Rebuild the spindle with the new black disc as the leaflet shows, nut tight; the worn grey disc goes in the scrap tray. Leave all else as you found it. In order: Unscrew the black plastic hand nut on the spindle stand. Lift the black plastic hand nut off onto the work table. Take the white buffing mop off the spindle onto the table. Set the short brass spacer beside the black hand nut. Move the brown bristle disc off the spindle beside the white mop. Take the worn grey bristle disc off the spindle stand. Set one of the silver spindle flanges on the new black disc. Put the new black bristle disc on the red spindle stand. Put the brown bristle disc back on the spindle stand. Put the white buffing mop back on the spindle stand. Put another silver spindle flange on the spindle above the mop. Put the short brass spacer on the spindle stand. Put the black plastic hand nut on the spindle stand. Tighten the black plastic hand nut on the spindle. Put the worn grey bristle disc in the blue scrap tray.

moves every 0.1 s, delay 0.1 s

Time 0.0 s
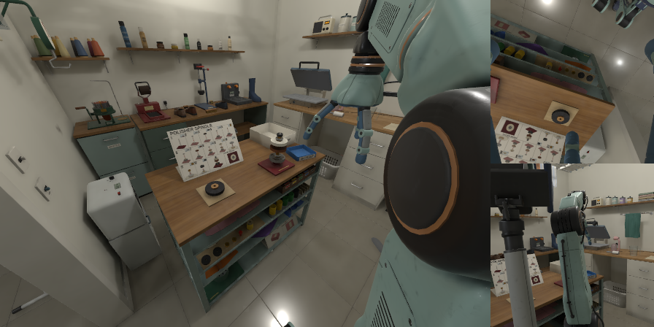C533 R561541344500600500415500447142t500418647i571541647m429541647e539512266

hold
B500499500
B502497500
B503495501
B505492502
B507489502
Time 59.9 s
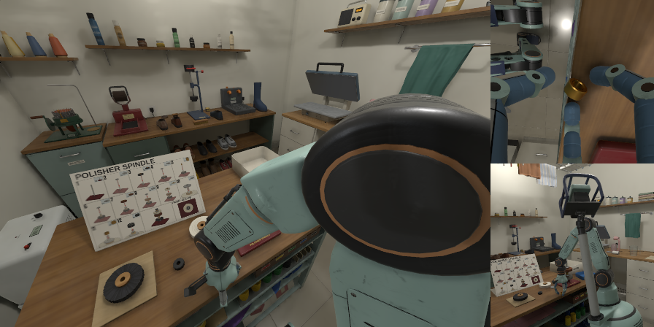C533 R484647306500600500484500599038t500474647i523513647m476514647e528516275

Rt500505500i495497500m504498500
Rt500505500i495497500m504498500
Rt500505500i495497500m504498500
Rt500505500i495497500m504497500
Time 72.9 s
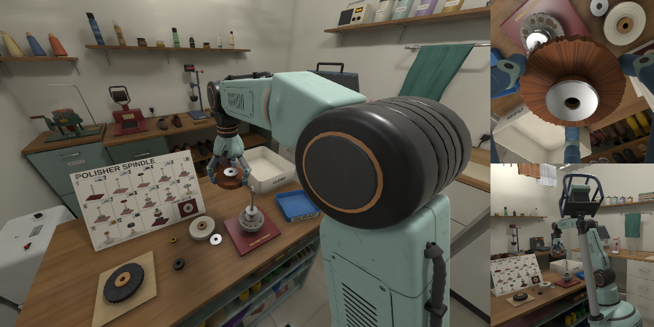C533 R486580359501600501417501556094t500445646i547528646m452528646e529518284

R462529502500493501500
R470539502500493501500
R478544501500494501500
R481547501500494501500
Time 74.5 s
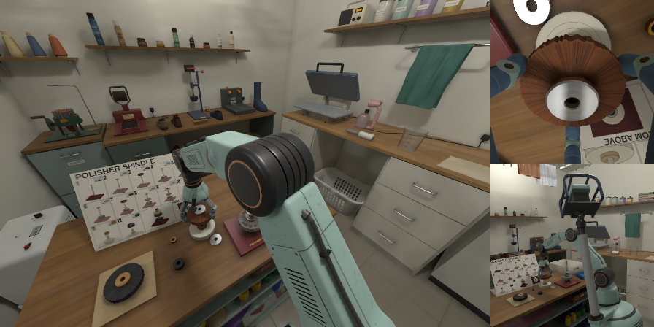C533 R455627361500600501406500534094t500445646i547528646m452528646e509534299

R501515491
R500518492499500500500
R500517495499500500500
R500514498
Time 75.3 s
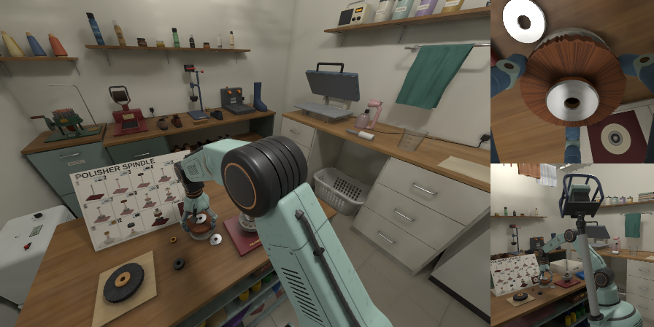C533 R455636357501600499406501534094t500445646i547528646m452529646e508535300

Ri449471479m551471480
Rt500531495i459477488m541477489
Rt500511499i485492499m515492499
Rt500499500i501500500m499501500
Rt500497500i503501500m498502500
Rt500495500i504502500m496502500
Rt500487500i511506500m489506500
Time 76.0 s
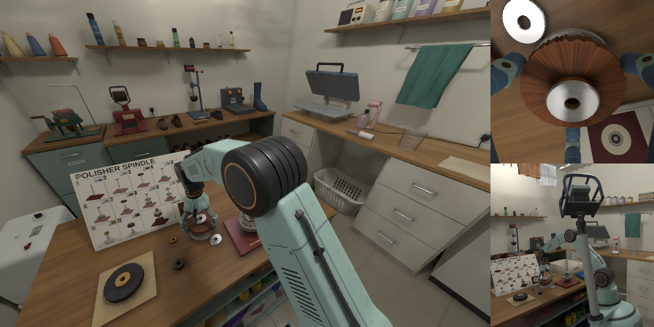C533 R455637357501600499406501534101t500442646i550529646m449530646e508535300

Rm490505500
Rt500493500i506503500m494503500
Rt500499500m499500500
hold
hold
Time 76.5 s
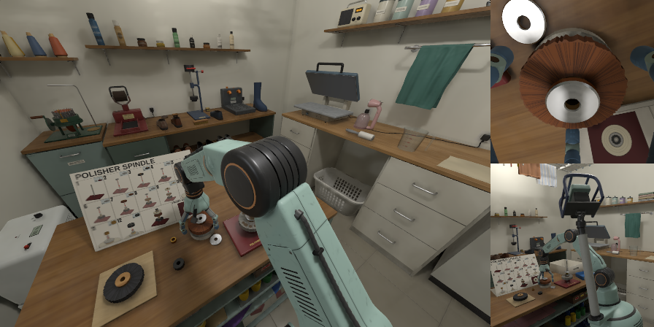C533 R455637357501600499406501534122t500431646i559534646m440535646e508536300

R500495500
R500487500
R502477500t500496500i504502500m497502500
R504468500500501500500
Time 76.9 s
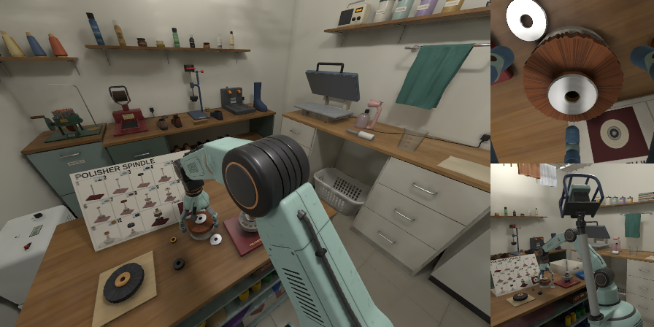C533 R456633357501600499406501534122t500431646i560534646m440535646e508535300

R515465499501503500500i503502500
R529466498501505501500
R538468497501506502500
R541470497501507502500
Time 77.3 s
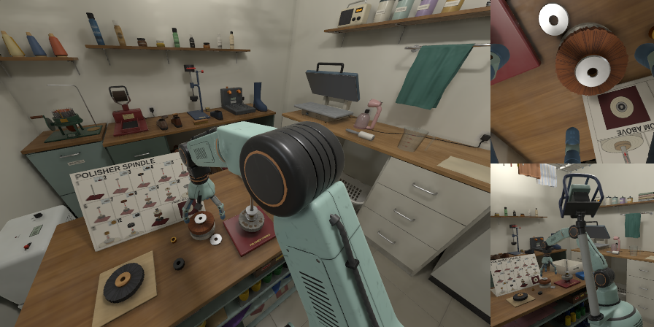C533 R464618357499600500408499539129t500427646i563536647m438536646e515528294

R541470497501507502500
R541470497501507502500
R541470497501506502500
R541470497501506501500
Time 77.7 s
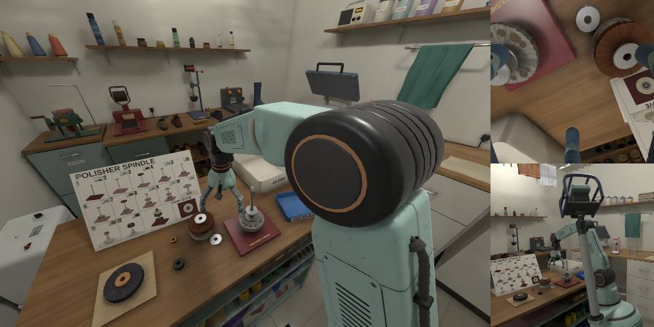C533 R482605356495600503413495548129t500427646i563536647m438537646e528519284

R541470498501507501500
R541470498501507501500
R540470497501507502500
R538472497501507502500
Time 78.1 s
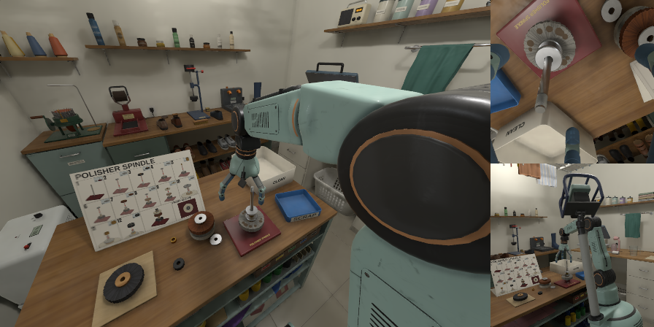C533 R500592355492600505418491557129t500427646i563536647m438537646e536514273

R531477498501505501500
R521484499501503500500
R511491500
R504497500500501499500
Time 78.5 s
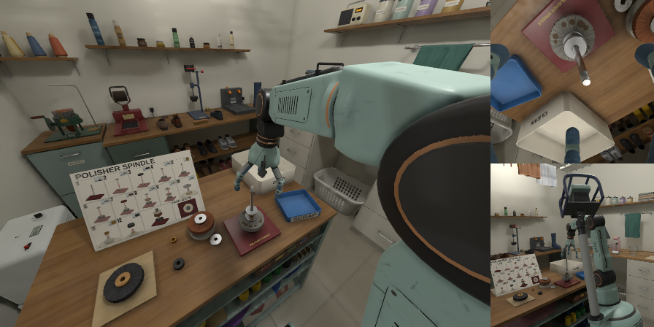C533 R512583354490599507422488562129t500427646i563536647m438537646e539512266

hold
hold
R500512500501500502500
R500525500503500504500
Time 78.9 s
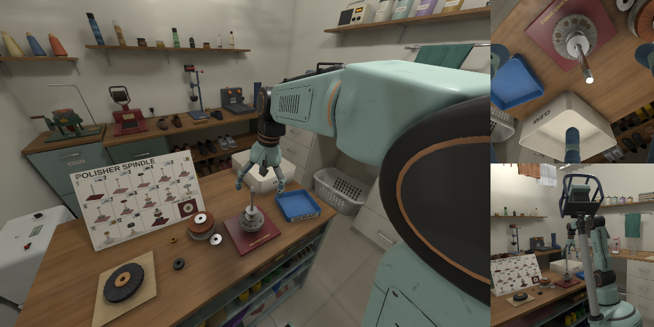C533 R512583354491599508423488562129t500427646i563536647m438537646e539512265

R500537499504500506500
R500544499505500507500
R501548499506500507500
R501549499506500506500
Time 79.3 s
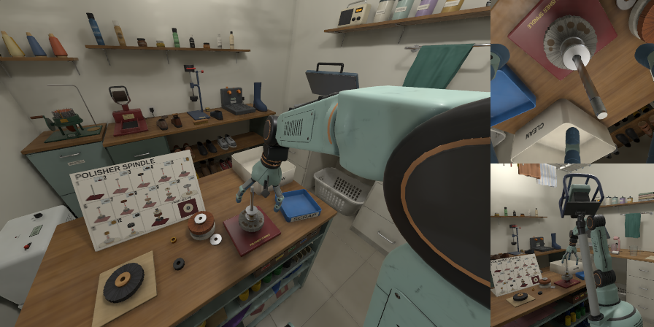C533 R512600354482597514424477561129t500427646i563536647m437537646e539512264

R501550499
R501550499t500508500i495497500m505497500
R500549500
R500546500t500506500m505497500
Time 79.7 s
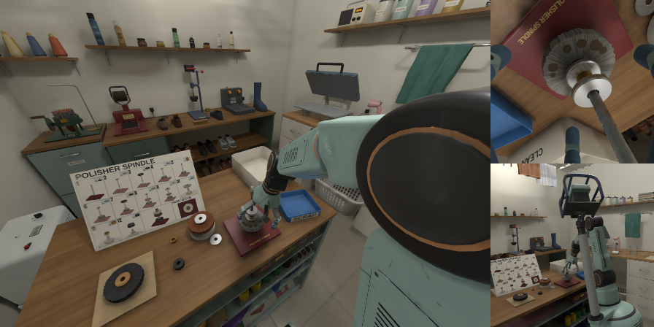C533 R512622354478596517425472560123t500432646i561535647m440535646e538513270

R500536499t500501500i495497500m505497500
R500523499501500501500i495497500m505497500
R500511499t500501500i499500500m501499500
Rt500503500
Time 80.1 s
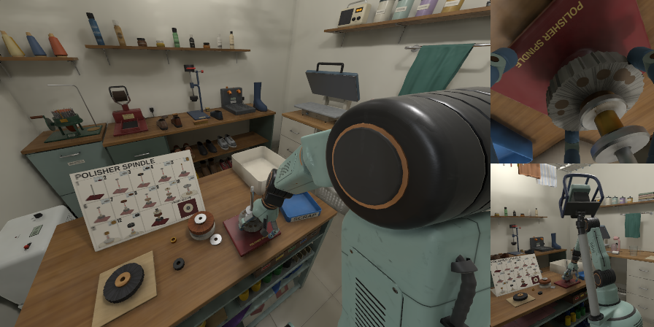C533 R512635354477596518425471560115t500435646i557532646m443533646e536516280

Rt500504500
hold
R499500501t500503500m502499501
R499500501501500501500
R499500501
